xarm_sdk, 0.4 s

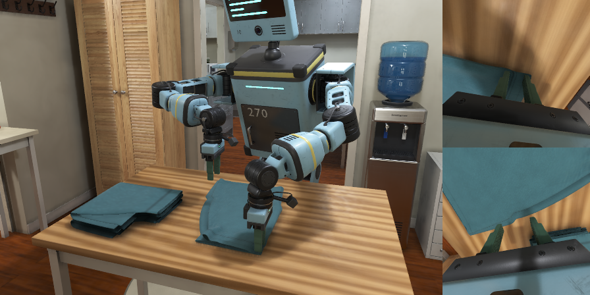R 434 -45 110, 0 0 -100, 96 27 0, 57. L 617 251 18, 0 0 -100, 96 28 0, 29. Base. Camera 1382 670 551, -78 -56 -28, -58 81 -1
right.set_servo_cartesian([433.9, -44.9, 110.3, -179.8, 0.2, 105.8])
right.set_gripper_position(439)
left.set_servo_cartesian([617.0, 251.3, 17.7, -180.0, -0.1, 106.3])
left.set_gripper_position(221)
base.move(0.0, 0.0, 0.0)

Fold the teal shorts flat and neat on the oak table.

right.set_servo_cartesian([434.5, -44.7, 110.0, -179.7, 0.2, 105.8])
left.set_servo_cartesian([606.0, 252.3, 32.2, -180.1, -0.6, 106.3])
left.set_gripper_position(244)
